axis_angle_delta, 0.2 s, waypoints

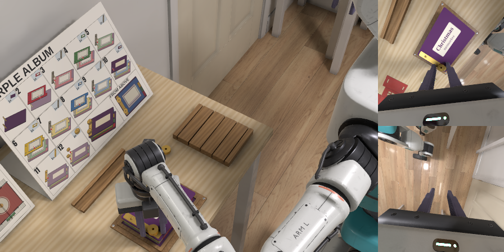R 320 -360 989, 0 0 -100, 100 5 0, 42. L 359 465 873, -1 0 -100, -70 -71 0, 33. Base. Camera -36 867 1915, 37 -51 -77, -80 -59 0

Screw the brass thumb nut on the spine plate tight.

left position: 0.0 0.0 0.0; rotation: 0.00 0.00 1.00 9.8
base: 0.0 0.0 0.0
